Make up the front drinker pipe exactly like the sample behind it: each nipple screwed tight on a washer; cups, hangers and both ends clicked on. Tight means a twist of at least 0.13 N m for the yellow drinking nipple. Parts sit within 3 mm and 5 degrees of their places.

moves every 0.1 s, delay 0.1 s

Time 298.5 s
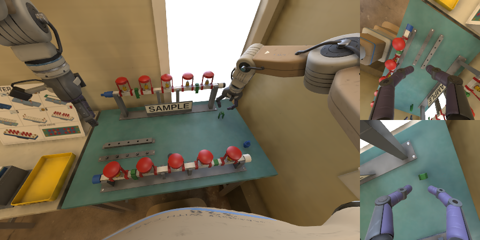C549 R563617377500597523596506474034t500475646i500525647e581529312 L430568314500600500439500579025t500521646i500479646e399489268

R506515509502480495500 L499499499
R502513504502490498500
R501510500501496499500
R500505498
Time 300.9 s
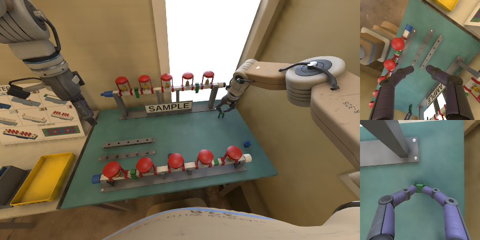C549 R565629381500597526600500500016t500482645i500515644e578539313 L430567314500600500439500579025t500521646i500479646e399488268

Ri500505502
Ri500502500
R500498498 L500499498
hold
Rt500506500i500495500
R499498498
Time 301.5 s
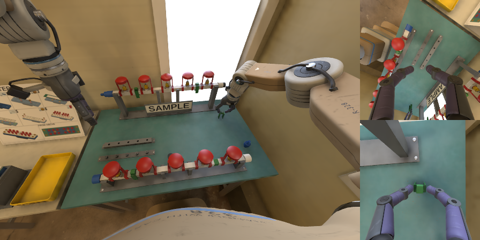C549 R565630381500597526600500500027t500478646i500522646e578540313 L430567314500600500439500579025t500521646i500479646e399488268

Rt500506499
Rt500506500i500495500
Rt500505500i500495500
Rt500499500i500495500
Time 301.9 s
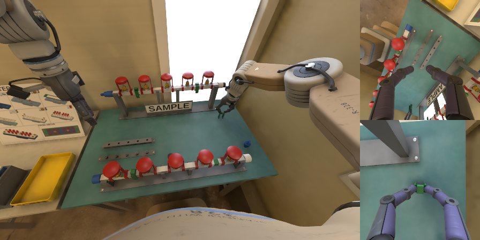C549 R565630381500597526600500500015t500485646i500517647e578540313 L430567314500600500439500579025t500521646i500479646e399488268

Rt500503499i500496499
Rt500508496i500489495
Rt500514494i500484492
Rt500515494i500481491
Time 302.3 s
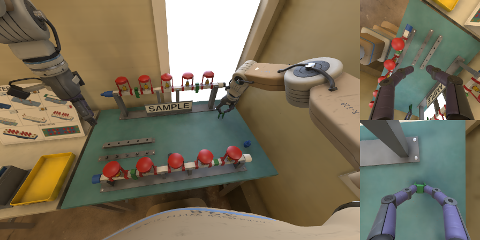C549 R565630381500597526600500500013t500486646i500516647e578540313 L430567314500600500439500579025t500521646i500479646e399488268

R499494497t500513495i500480491
R498486496500501500500i500479491
R496480489499505500500t500511495i500478490
R491479478498511501500
